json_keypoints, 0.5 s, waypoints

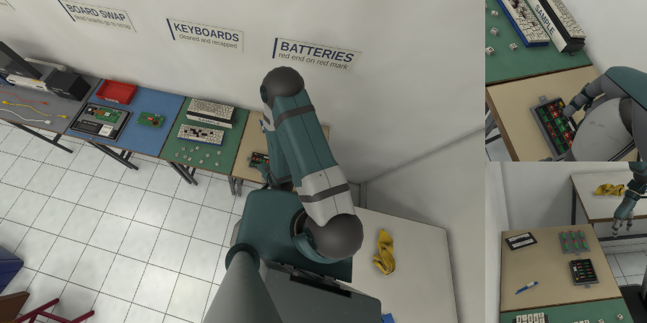R 285 169 198, -4 5 -100, 88 48 -1, 40, tips 15 9 124, 15 84 125, 6 44 74. Camera -5 188 1077, 36 9 -93, 25 -97 0
{"arm": {"points": [289.8, 163.4, 318.0, 259.0, 154.5, 198.5, 311.8, 183.3, 197.9], "thumb": [15.3, 8.6, 124.4], "index": [14.9, 83.7, 125.3], "middle": [6.1, 43.7, 74.4]}}

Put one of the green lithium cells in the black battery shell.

{"arm": {"points": [351.0, 110.9, 284.3, 311.8, 153.8, 176.8, 357.0, 148.4, 168.1], "thumb": [15.3, 17.8, 124.4], "index": [15.0, 75.0, 125.4], "middle": [6.1, 43.7, 74.3]}}
